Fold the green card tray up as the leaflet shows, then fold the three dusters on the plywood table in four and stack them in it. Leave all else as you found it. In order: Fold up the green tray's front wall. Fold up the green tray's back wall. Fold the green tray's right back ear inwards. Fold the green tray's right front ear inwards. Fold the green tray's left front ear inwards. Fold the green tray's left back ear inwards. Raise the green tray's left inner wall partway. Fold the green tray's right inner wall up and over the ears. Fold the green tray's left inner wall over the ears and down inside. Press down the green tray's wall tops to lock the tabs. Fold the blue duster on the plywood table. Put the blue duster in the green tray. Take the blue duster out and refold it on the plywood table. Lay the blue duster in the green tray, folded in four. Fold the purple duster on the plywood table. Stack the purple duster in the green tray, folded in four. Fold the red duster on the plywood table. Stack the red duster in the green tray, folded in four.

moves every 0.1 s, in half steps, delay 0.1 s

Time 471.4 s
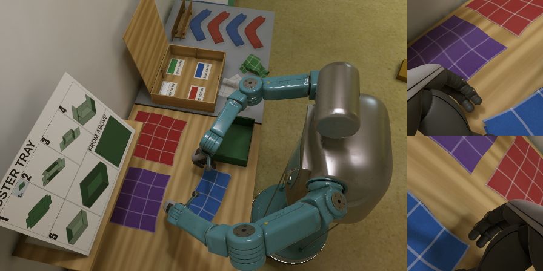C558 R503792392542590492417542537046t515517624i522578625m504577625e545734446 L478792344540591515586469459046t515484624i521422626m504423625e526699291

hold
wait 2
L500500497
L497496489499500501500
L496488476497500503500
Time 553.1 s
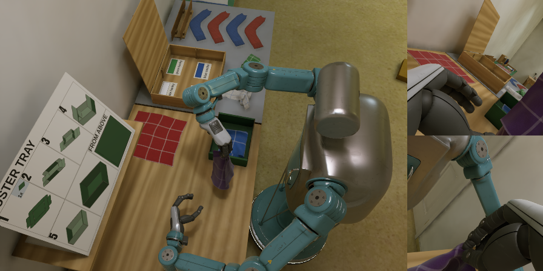C558 R516730375511598482554479419000t517544622i522555625m505549623e545711444 L491776345574524563565500424042t515482624i521425625m504425625e538752281

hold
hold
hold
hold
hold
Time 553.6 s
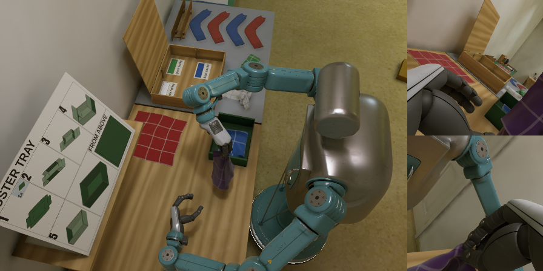C558 R516730375511598482554479419000t517544622i522555625m505549623e545711444 L491776345574524563565500424042t515482624i521425625m504425625e538752281

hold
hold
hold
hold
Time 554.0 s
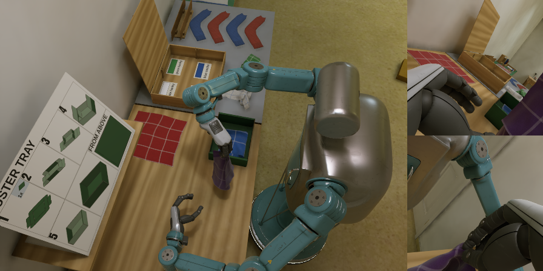C558 R516730375511598482554479419000t517544622i522555625m505549623e545711444 L491776345574524563565500424042t515482624i521425625m504425625e538752281

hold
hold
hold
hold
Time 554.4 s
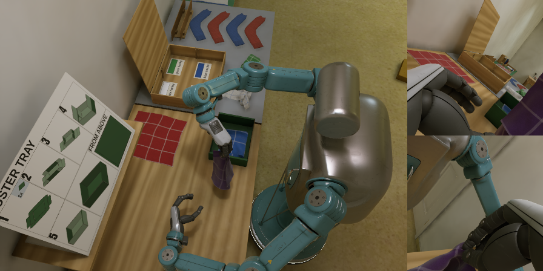C558 R516730375511598482554479419000t517544622i522555625m505549623e545711444 L491776345574524563565500424042t515482624i521425625m504425625e538752281

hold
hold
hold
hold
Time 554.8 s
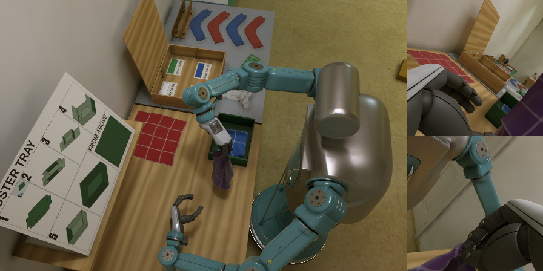C558 R516730375511598482554479419000t517544622i522555625m505549623e545711444 L491776345574524563565500424042t515482624i521425625m504425625e538752281

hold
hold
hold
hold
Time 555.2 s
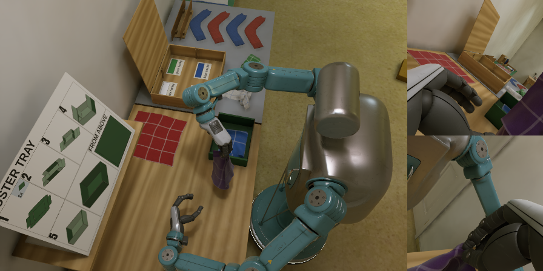C558 R516730375511598482554479419000t517544622i522555625m505549623e545711444 L491776345574524563565500424042t515482624i521425625m504425625e538752281

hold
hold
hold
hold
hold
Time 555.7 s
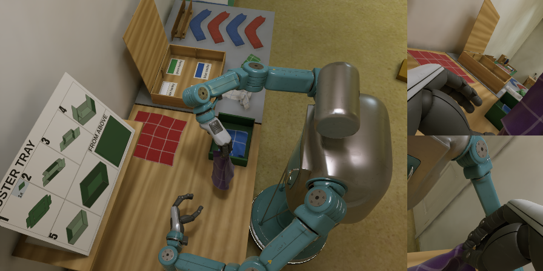C558 R516730375511598482554479419000t517544622i522555625m505549623e545711444 L491776345574524563565500424042t515482624i521425625m504425625e538752281

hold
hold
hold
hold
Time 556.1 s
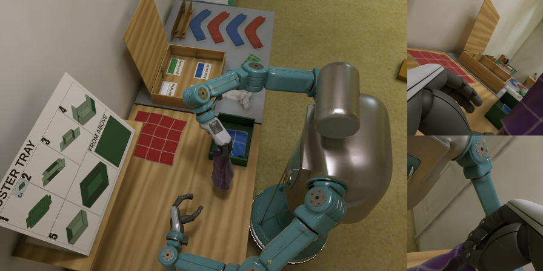C558 R516730375511598482554479419000t517544622i522555625m505549623e545711444 L491776345574524563565500424042t515482624i521425625m504425625e538752281

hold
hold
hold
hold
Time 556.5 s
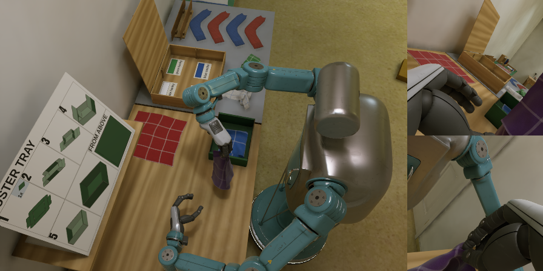C558 R516730375511598482554479419000t517544622i522555625m505549623e545711444 L491776345574524563565500424042t515482624i521425625m504425625e538752281

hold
L520498500t500498500i500502500m500502500
L538494501501500499500t500494500i500505500m500505500e534510469
Re501492501 L547490504t500495500i500505500m500505500e540508466
L544492507500500497500t500496500i500505500m500505500
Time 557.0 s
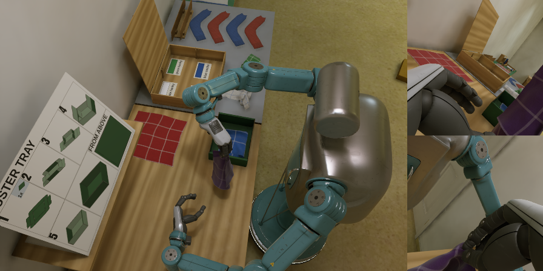C558 R516730375511598482554479419000t517544622i522555625m505549623e545711444 L495775345574524563565500424038t515480624i521427625m504427625e541753278

L542492508t500496500i500504500m500504500
L542494511503500497500t500495499i500504499m500502499
L541494513t499500500i500501500m500501500
L541494515503500497500t500497500i500503500m500502500e525506483
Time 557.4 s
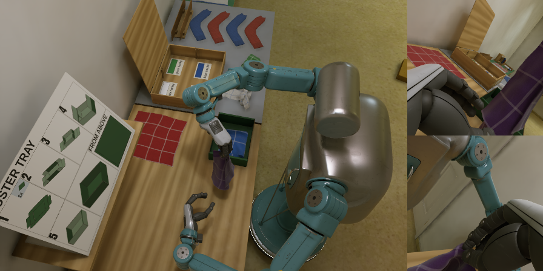C558 R516730375511598482554479419000t517544622i522555625m505549623e545710445 L504774347574522563565500424027t515474624i521433625m504432625e548752272

L538496518t501491498i500507498m500504499e525506486
L537496523t500499500i500501500m500501500
L535496527t500502501i500497501m500499501
L533498527i500495501
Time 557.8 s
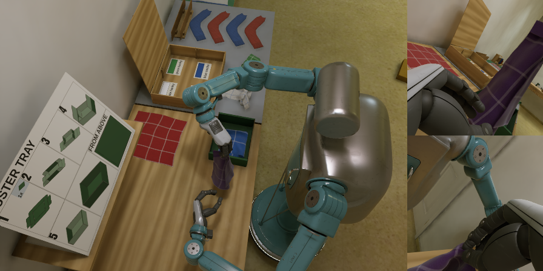C558 R516730375512598482554479419000t517544622i522555625m505549623e545710445 L511773350574521564565500424018t516469623i521438624m504435625e553753268

L524498521m500499500
L516498516t500501500
L513500513
L513502510
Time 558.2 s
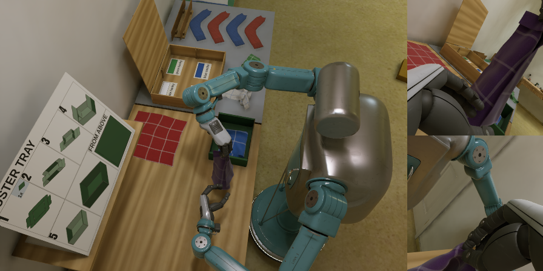C558 R516730375511598482554479419000t517544622i522555625m505549623e545710445 L518772356574521564565500424025t515473625i521433625m504433625e555752267

L513500510
L511500511
L511500511
L513500510
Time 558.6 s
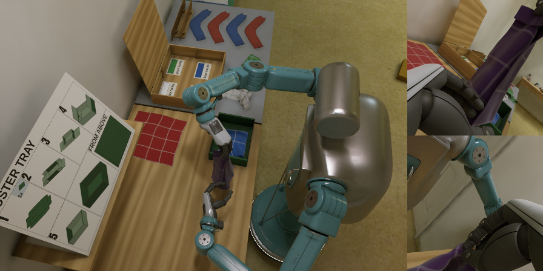C558 R516730375511598482554479419000t517544622i522555625m505549623e545710444 L520772358574521564565500424025t515474624i521433625m504433625e556752266

L513500510
L514500511
L513500510
L514500508
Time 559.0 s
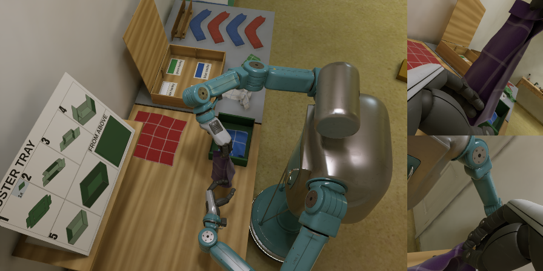C558 R516730375511598482554479419000t517544622i522555625m505549623e545710444 L523772360574521564565500424025t515474624i521433625m504433625e557752266

L514500508
L513500510
L508500506
hold
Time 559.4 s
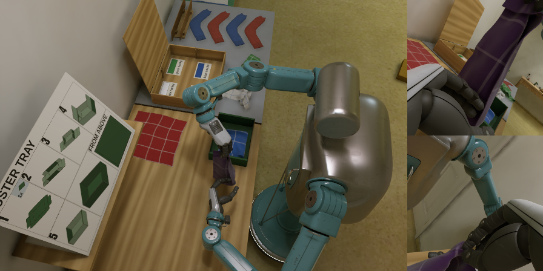C558 R516730375511598482554479419000t517544622i522555625m505549623e545710444 L526772362574521564565500424025t515474624i521433625m504433625e558752265

hold
hold
hold
hold
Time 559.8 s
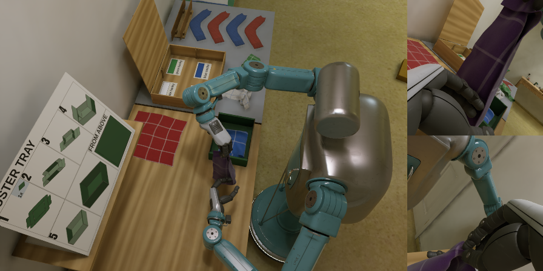C558 R516730375511598482554479419000t517544622i522555625m505549623e545710444 L526772362574521564565500424025t515474624i521433625m504433625e558752265

hold
hold
hold
hold
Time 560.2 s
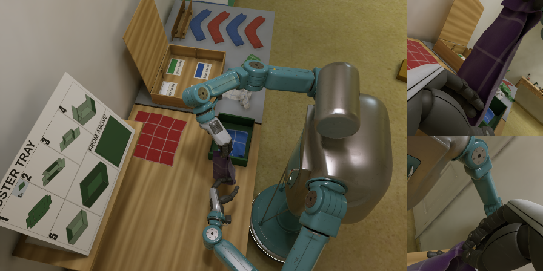C558 R516730375511598482554479419000t517544622i522555625m505549623e545710445 L526772362574521564565500424025t515474624i521433625m504433625e558752265

hold
L491500492
L483500480
L479500476
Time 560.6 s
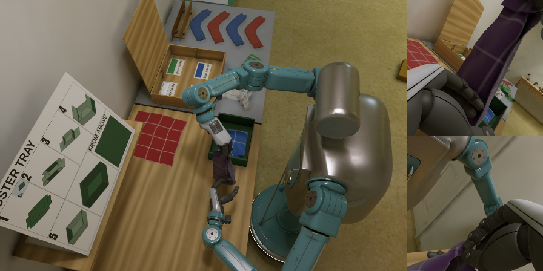C558 R516730375511598482554479419000t517544622i522555625m505549623e545710445 L526772362574521564565500424025t515474624i521433625m504433625e558752265

R500500500500502500500 L479500479
R500500500500510500500e500496517 L477500483
R500500500500520500500e503490537 L476500484
R500500503500526500500 L475500486
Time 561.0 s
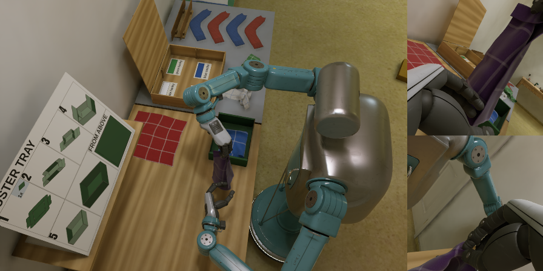C558 R516730375511598482552479417000t517544622i522555625m505549623e545709446 L521772357574520564565500424025t515474624i521433625m504433625e557752266

R501500501500526500500 L473500487
R500500500500526500500 L472500489
R500500500500526500500i498483493 L470500490
R501500501499524499500 L469500494
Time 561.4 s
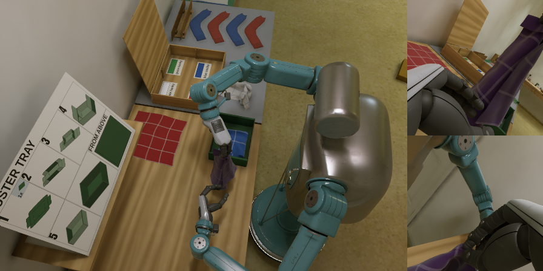C558 R516730375507598481535480409000t517544622i522555625m505549623e546709455 L515772355574521564565500424025t515474624i521433625m504433625e554753268

R501500501499524499500 L470500499
R500500500500526500500t501522490e510488533 L472500503
R500498500500526500500m500495498 L472500506
R501498501499524501500 L472500509
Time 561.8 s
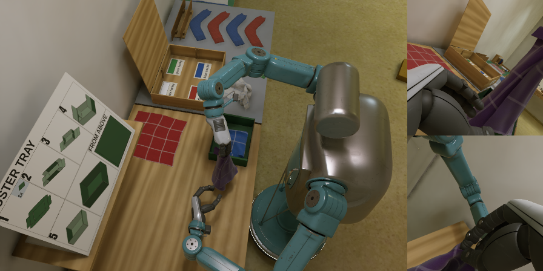C558 R516730375504598480518479404000t518544622i525554625m505548623e548708462 L509772354574520564565500424025t515474624i521433625m504433625e551755271

R501500501499524501500t500522489 L472500509
R500500500500526500500t500523489i494483492m500495498 L470500510e477500520
R501500499500526500500 L475500511
R501500499500526500500 L484500507
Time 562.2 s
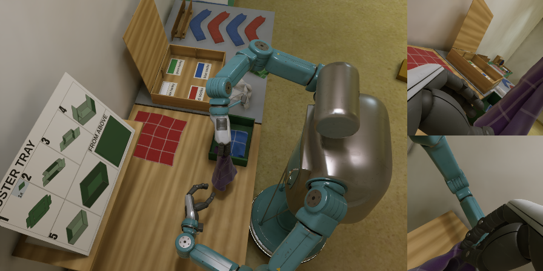C558 R516730375500598479500479402000t518544623i524554625m504547623e550705467 L503772356574520564565500424025t515474624i521433625m504433625e546756276

R501500501500524500500i498481492
R500500500500514500500
R500500500 L500500500
Rt501523488i492484492m501495497
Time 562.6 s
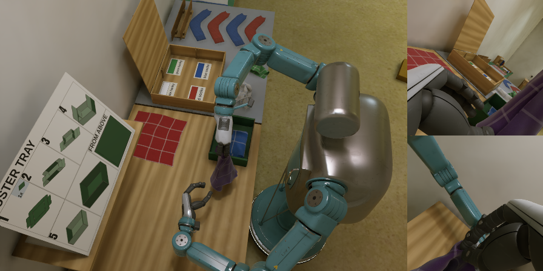C558 R516730375497598480484479403000t518544623i528553625m504547623e552702470 L501772357574521564565500424025t515474624i521433625m504433625e545757278

Ri491485493
hold
hold
hold
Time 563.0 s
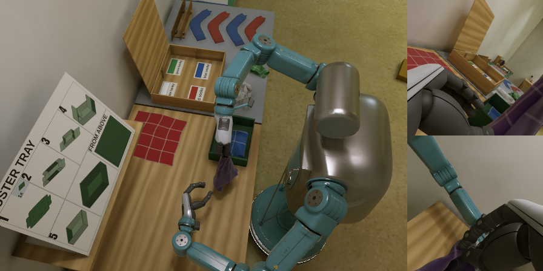C558 R516730375497598480484479403000t517545623i528553625m504547623e552702470 L501772357574521564565500424025t515474624i521433625m504433625e545757278

hold
hold
hold
hold
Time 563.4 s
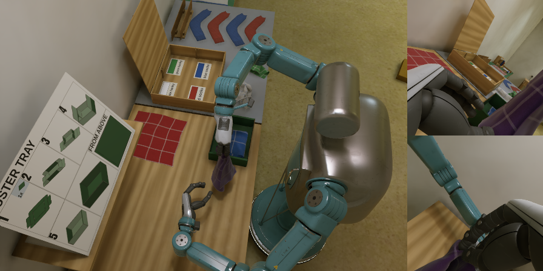C558 R516730375497598480484479403000t517545623i528553625m504547623e552702470 L501772357574521564565500424025t515474624i521433625m504433625e545757278

hold
hold
hold
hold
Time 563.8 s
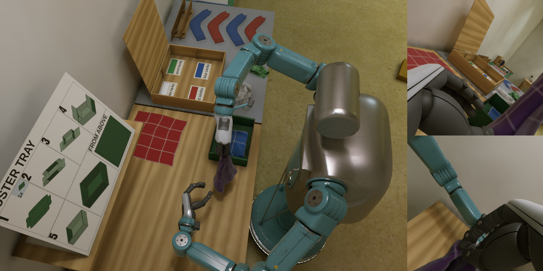C558 R516730375497598480484479403000t517545623i528553625m504547623e552702470 L501772357574521564565500424025t515474624i521433625m504433625e545757278

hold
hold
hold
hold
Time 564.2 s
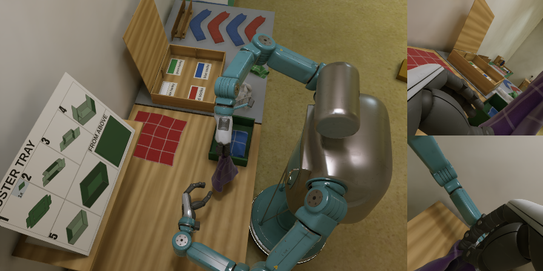C558 R516730375497598480484479403000t517545623i528553625m504547623e552702470 L501772357574521564565500424025t515474624i521433625m504433625e545757278

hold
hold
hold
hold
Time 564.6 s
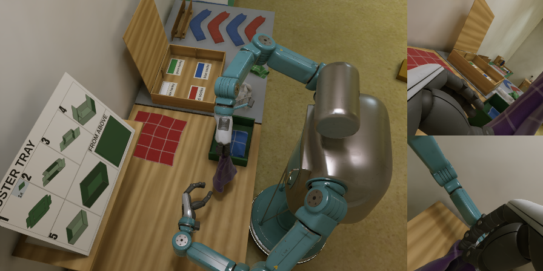C558 R516730375497598480484479403000t517545623i528553625m504547623e552702470 L501772357574521564565500424025t515474624i521433625m504433625e545757278

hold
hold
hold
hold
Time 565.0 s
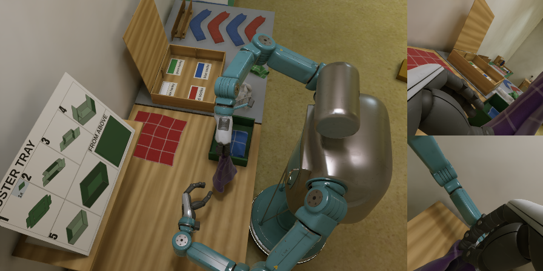C558 R516730375497598480484479403000t517545623i528553625m504547623e552702470 L501772357574521564565500424025t515474624i521433625m504433625e545757278

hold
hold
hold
L510502504
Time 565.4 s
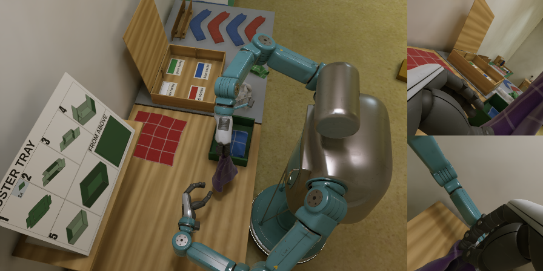C558 R516730375497598480484479403000t517545623i528553625m504547623e552702470 L501772357574521564565500424025t515474624i521433625m504433625e545757278

L520506508
L524506507
L524504507
L524504507
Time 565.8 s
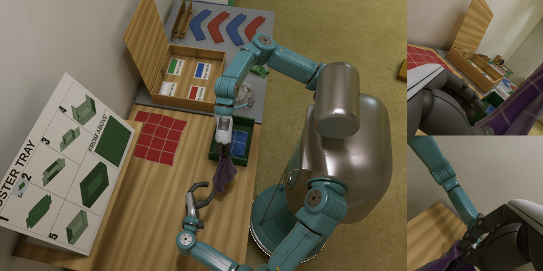C558 R516730375497598480484479403000t517545623i528553625m504547623e552702470 L505773358574521564565500424025t515474624i521433625m504433625e546757276

L524504504
L525502503
L525500503
L524500501
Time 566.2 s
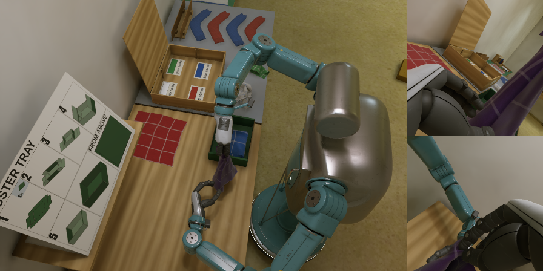C558 R516730375497598480484479403000t517545623i528553625m504547623e552702470 L510774359574521564565500424025t515474624i521433625m504433625e550757273

L525502500
L525502500
L525500500
L525500500
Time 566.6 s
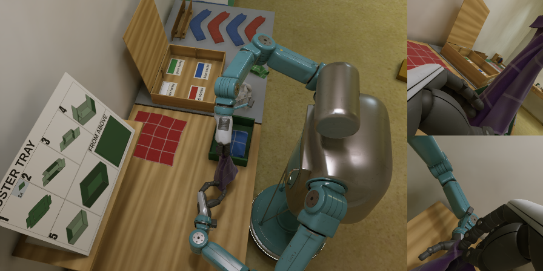C558 R516730375497598480484479403000t517545623i528553625m504547623e552702470 L515774359574521564565500424025t515474624i521433625m504433625e553756270

L525500500
L524500501
L525500503
L525500506
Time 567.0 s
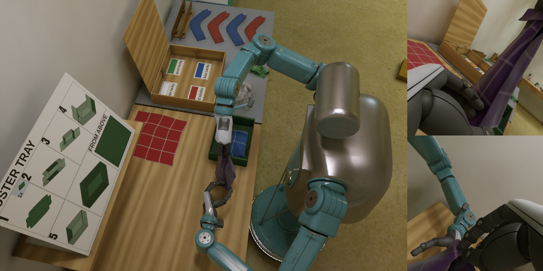C558 R516730375497598480484479403000t517545623i528553625m504547623e552702470 L521774360574521564565500424025t515474624i521433625m504433625e556754268

L523500506
L516500504
Le499492496
L500500500
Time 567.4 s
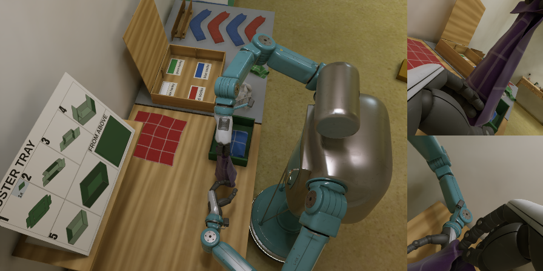C558 R516730375497598480484479403000t517545623i528553625m504547623e552702470 L525774360574521564565500424025t515474624i521433625m504433625e558753266

hold
hold
hold
hold
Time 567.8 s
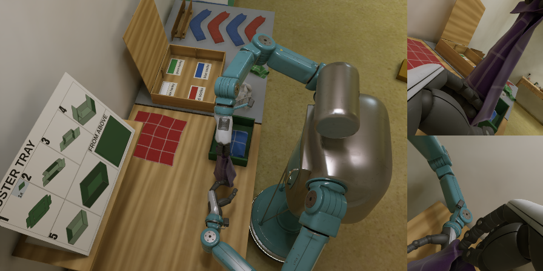C558 R516730375497598480484479403000t517545623i528553625m504547623e552702470 L525774360574521564565500424025t515474624i521433625m504433625e558753265

hold
hold
hold
hold
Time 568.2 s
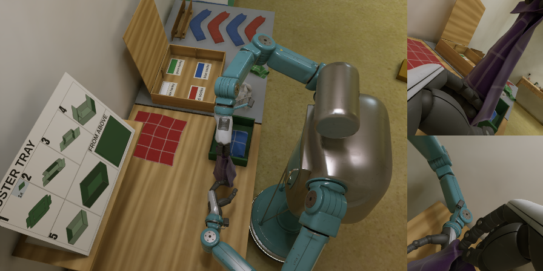C558 R516730375497598480484479403000t517545623i528553625m504547623e552702470 L525774360574521564565500424025t515474624i521433625m504433625e558753265

hold
hold
hold
hold
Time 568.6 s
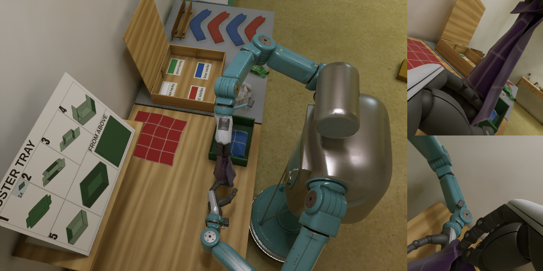C558 R516730375497598480484479403000t517545623i528553625m504547623e552702470 L525774360574521564565500424025t515474624i521433625m504433625e558753265

hold
R500500500500510500500
R501500499500520500500
R503498497500524500500 L501500501
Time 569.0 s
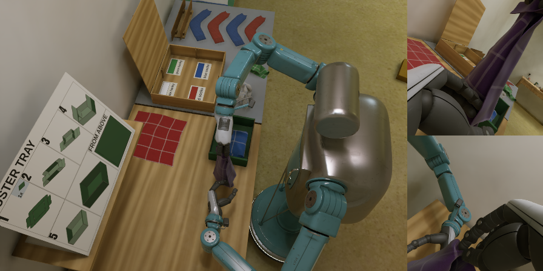C558 R516730375496598480482480404000t517545623i528553625m504547623e552701471 L525774360574521564565500424025t515474624i521433625m504433625e558753265

R501500496500524500500
R500500497500524500500 L500502503
R500500497499524501500 L500500503
R501500499499524501500
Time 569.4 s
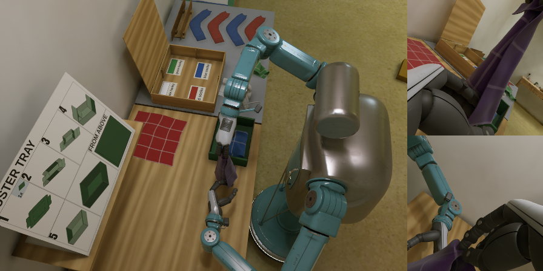C558 R516730375492598481463480409000t517545623i528553625m504547623e555695472 L525774361574521564565500424025t515474624i521433625m504433625e558753266

R501500499500524500500 L501500501
R500498497500524500500
R501500496500524500500 L501500501
R501500496500524500500 L501500501
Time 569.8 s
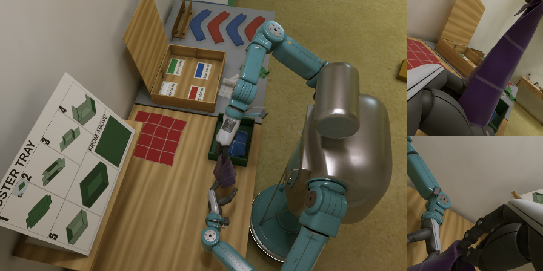C558 R516730374489598482448479417000t517545623i528553625m504547623e557689472 L525774361574521564565500424025t515474624i521433625m504433625e557753266

R503500497500524500500
R500500497500524500500 L501500501
R500500497500522500500e511470483
R500500497500514500500
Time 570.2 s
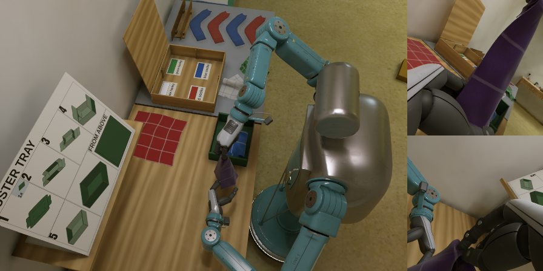C558 R516730374486598484434479428000t517545623i528553625m504547623e560683469 L525774361574521564565500424025t515474624i521433625m504433625e558753266

hold
hold
hold
hold
hold
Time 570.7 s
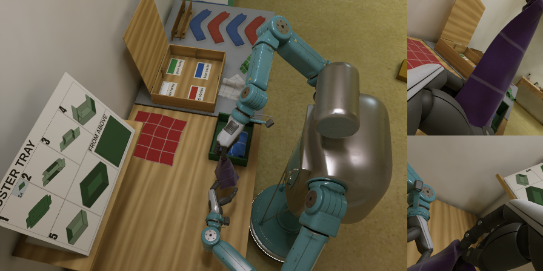C558 R516730373485598485431479430000t517545623i528553625m504547623e561680467 L525774361574521564565500424025t515474624i521433625m504433625e558753266

hold
hold
hold
hold
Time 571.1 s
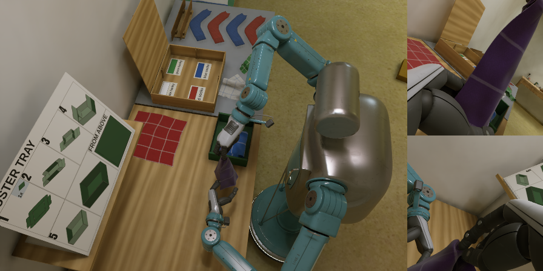C558 R516730373485598485432479430000t517545623i528553625m504547623e561680467 L525774361574521564565500424025t515474624i521433625m504433625e558753266

hold
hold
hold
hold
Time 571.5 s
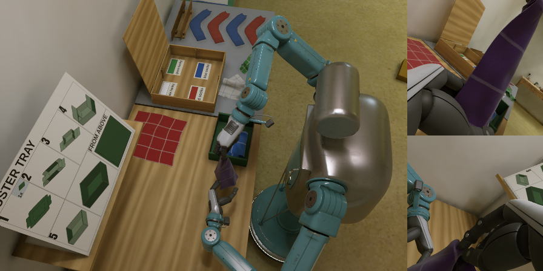C558 R516730373485598485432479430000t517545623i528553625m504547623e561680467 L525774361574521564565500424025t515474624i521433625m504433625e558753266

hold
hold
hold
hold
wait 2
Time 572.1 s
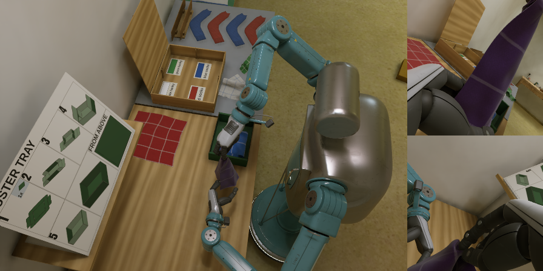C558 R516730373485598485432479430000t517545623i528553625m504547623e561680467 L525774361574521564565500424025t515474624i521433625m504433625e558753266

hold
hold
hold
L496500496
L493498490
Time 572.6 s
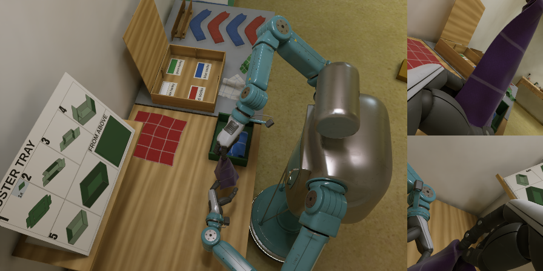C558 R516730373485598485432479430000t517545623i528553625m504547623e561680467 L525774361574521564565500424025t515474624i521433625m504433625e558753266

L490498487
L490498484
L491498486
L493498487
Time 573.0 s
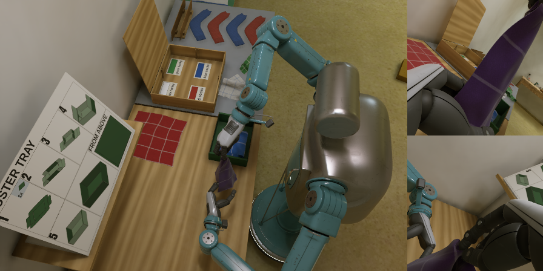C558 R516730373485598485432479430000t517545623i528553625m504547623e561680467 L523773359574521564565500424025t515474624i521433625m504433625e557752265

L494498492
hold
hold
hold
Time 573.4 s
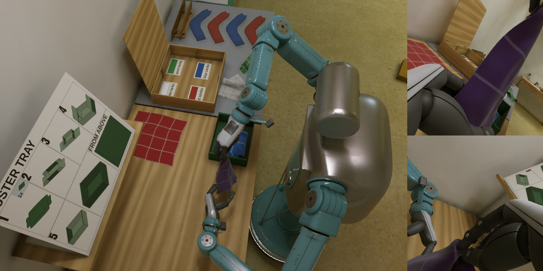C558 R516730373485598485432479430000t517545623i528553625m504547623e561680467 L522773357574521564565500424025t515474624i521433625m504433625e557752265

hold
hold
hold
hold
